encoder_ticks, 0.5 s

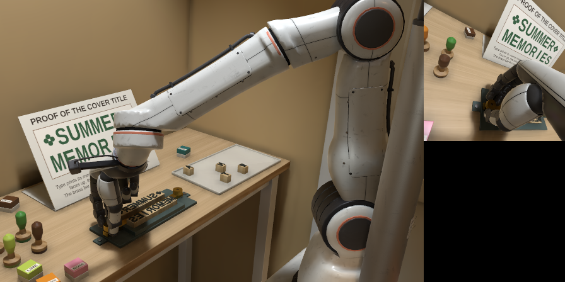R joints -42 -1 125 -61 54 76, 485 238 37, -1 0 -100, 94 -33 -1, 18, tips 22 46 177, 34 87 178, 9 84 176, -14 57 94, -30 56 85. Torso joints 372. Base. Camera -209 731 571, 60 -71 -37, -75 -66 5
1574,2034,3474,1360,2666,2917,18,22,46,177,34,87,178,9,84,176,-14,57,94,-30,56,85,372,0,0,2048

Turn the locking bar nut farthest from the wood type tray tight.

1535,2173,3310,1338,3012,3132,0,24,68,169,32,76,174,9,78,174,-14,57,86,-29,57,77,372,0,0,2048
